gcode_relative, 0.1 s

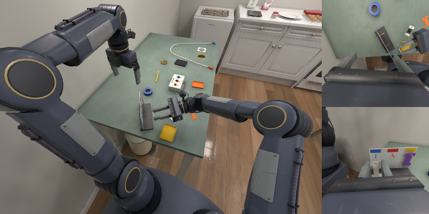R 356 241 102, -59 77 -23, 79 62 4, 34. L 377 394 254, 0 0 -100, 0 -100 0, 110. Camera 40 38 620, 55 30 -78, 48 -88 0

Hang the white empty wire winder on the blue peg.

T1 G91 G1 X-3.0 Y3.4 Z-0.1 A0.0 B0.0 C0.0 S25.0
